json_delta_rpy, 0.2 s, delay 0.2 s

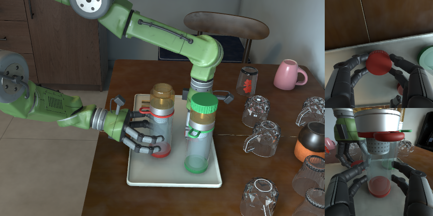R 471 49 62, 96 -23 -18, -23 -97 0, 54, tips 18 -35 146, 18 36 147, -18 36 146, -18 -35 146. L 587 110 26, 0 1 -100, -28 -96 -1, 45, tips 19 30 146, 18 -30 146, -18 -31 146, -18 31 146. Base. Camera 375 -696 656, 11 82 -56, 99 -10 4

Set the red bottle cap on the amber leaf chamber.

{"right": {"grip": 0.31}, "left": {"position": {"x": -1.3, "y": 1.4, "z": 8.8}, "grip": 0.23}}
